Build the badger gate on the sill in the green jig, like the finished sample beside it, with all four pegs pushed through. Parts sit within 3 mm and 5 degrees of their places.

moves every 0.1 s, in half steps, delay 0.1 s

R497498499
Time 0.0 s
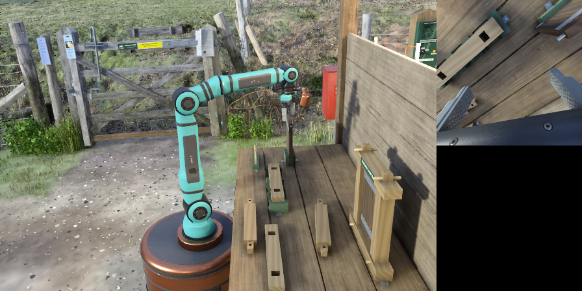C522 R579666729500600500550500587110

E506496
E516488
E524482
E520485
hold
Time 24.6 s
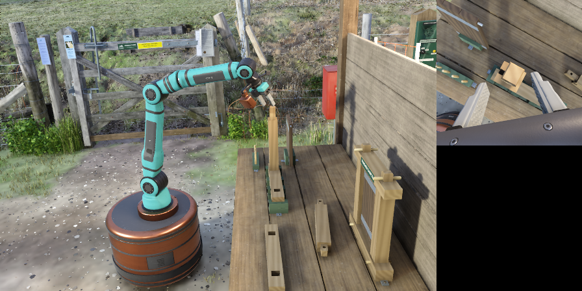C522 R553642719543589515563482424061

R514464505463416539500
R510482499464416541500
R508498497466420540500
R505514496469428537500
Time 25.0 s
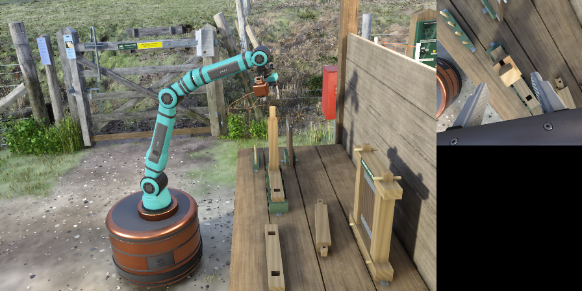C522 R555637719520597511589486457061

R503528497478444529500
R500534498486466518500
R498532498
hold
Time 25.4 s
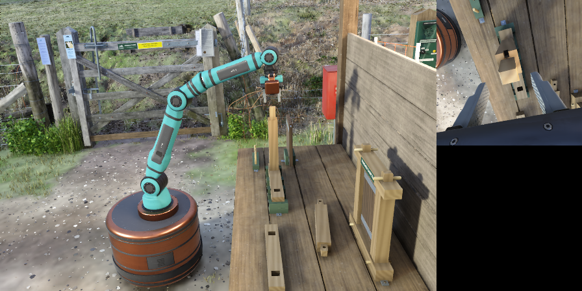C522 R556641719501600501600499491061

hold
hold
hold
hold
R498516498
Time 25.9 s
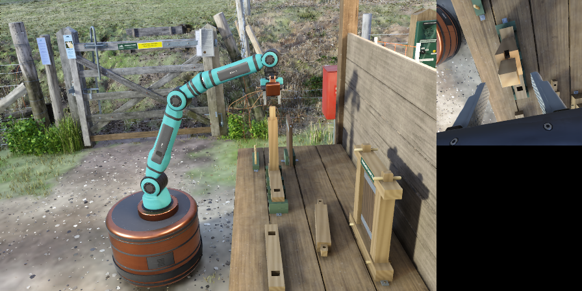C522 R556643719500600500600500493061

R498536498
R498560498
R496570498
R496568500
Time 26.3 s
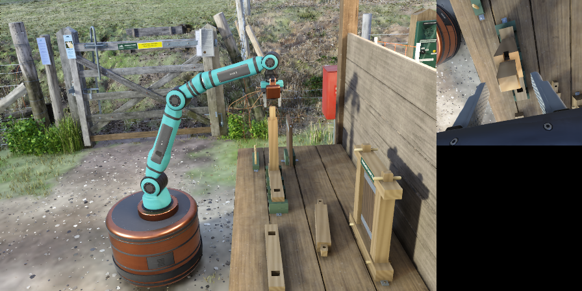C522 R556648719500600500600500492061

R496556500
R496540500
R498526500500500500460
R498514498500500500460
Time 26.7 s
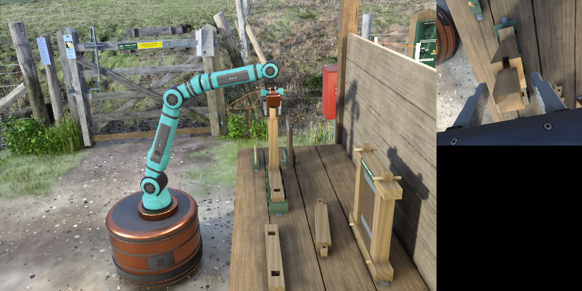C522 R556657719500600500600500492061

R498504500500500500460
R496500500500500500469
R498496500
R498476500
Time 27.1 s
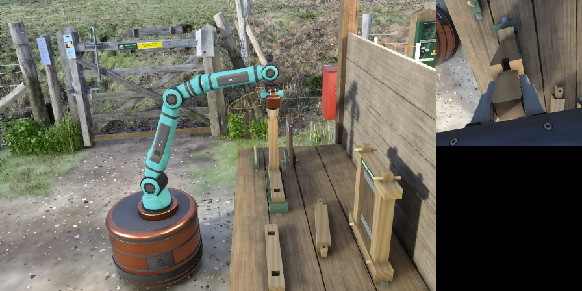C522 R556659719500600500600500493030

R498452500
R496420500
R494402498500496498500
R496404498500466498500
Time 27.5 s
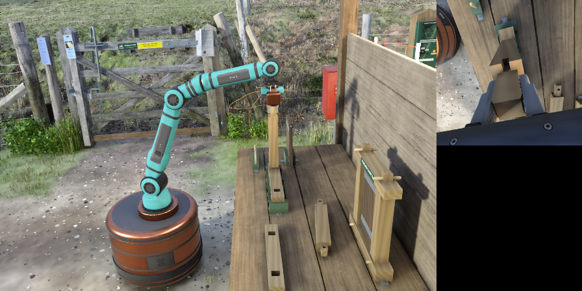C522 R557653719500600500600500493030

R496420498500432498500
R498444500500402498500
R498466500500384498500
R496478499500376498500
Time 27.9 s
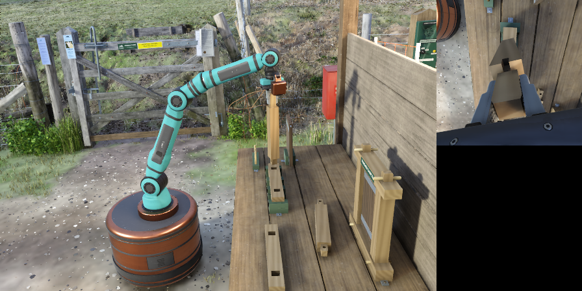C522 R557642719500600500596500528030

R496486499501374498500
R497490498499372497500
R497490500498372499500
R496490501499370498500
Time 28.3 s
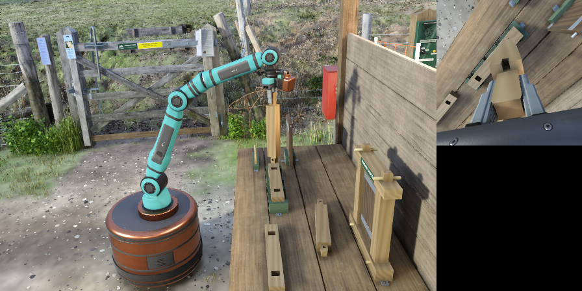C522 R557640719501600500557500582030

R496492500500372500500
R497494499500372500500
R496494499500372500500
R496496500500372500500
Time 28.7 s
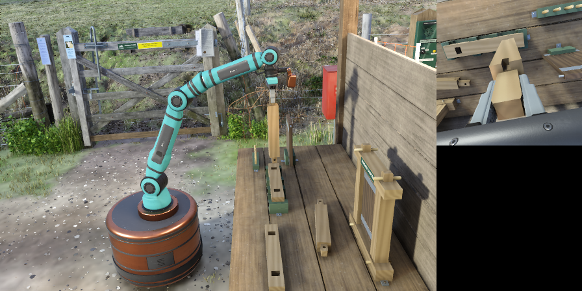C522 R556640719501600499491501600030

R498496500500372500500
R496498499500372500500
R498500499499372502500
R497506500499378502500
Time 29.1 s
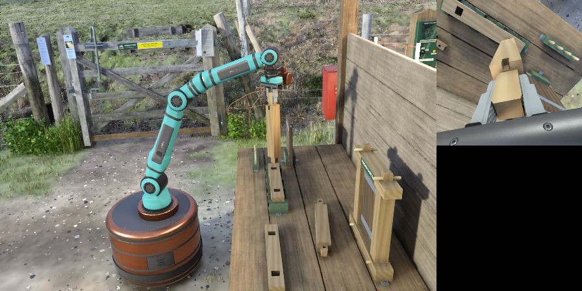C522 R557640719501600500430501571030

R497512500500388503500
R496518500501410502500
R496522500501434502500
R498520499500460500500
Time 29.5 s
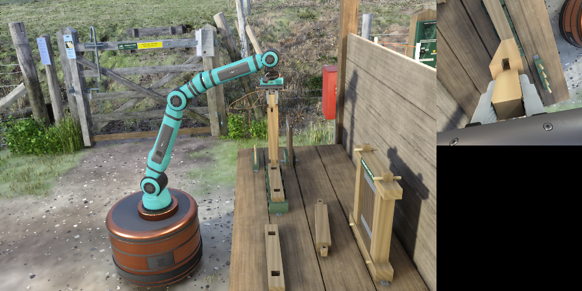C522 R557643719500600500402500521030

R496518499500478502500
hold
hold
hold
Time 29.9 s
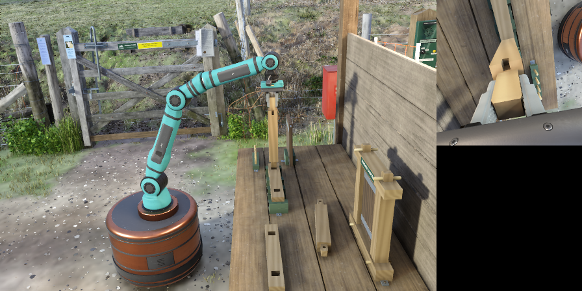C522 R556647719499600500400499508030

hold
R498494500500500498500
hold
hold
hold
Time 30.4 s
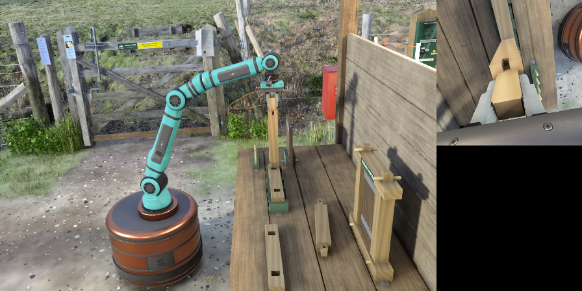C522 R557647719500600500400500508030

R496502500
R494510500
R494516500
R494518500
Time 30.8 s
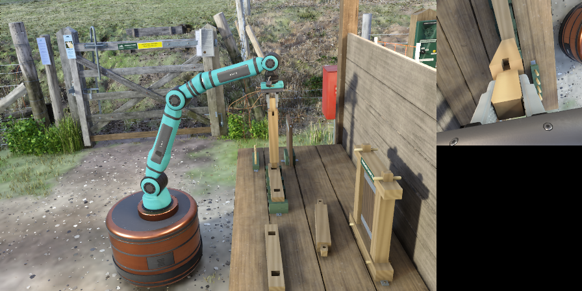C522 R557648719500600500400500508030

R496526498
R498534498500498500500
R496538498
R496536498
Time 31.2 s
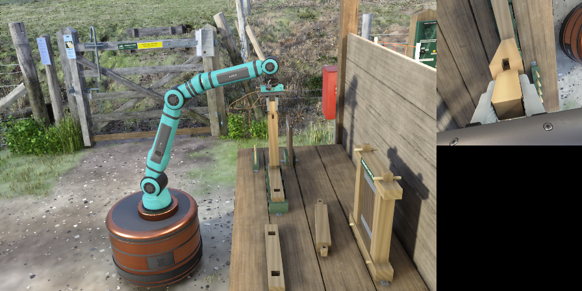C522 R556652719500600500400500508030

R496528498
R498518498
R498510498
hold
